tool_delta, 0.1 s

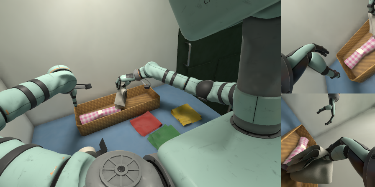R -153 424 700, -57 80 17, -82 -53 -22, 0, tips 13 32 106, 19 43 106, 7 42 106. L -333 368 543, -15 98 12, 42 17 -89, 68, tips 13 1 105, 18 -80 105, 3 -80 105. Base. Camera 1370, -5 56 83, 100 8 0

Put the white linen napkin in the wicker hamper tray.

R502496504500500500501t502527489i496484492m497491495 L500500500500500500501t500500500i500500500m500500501 B500500500
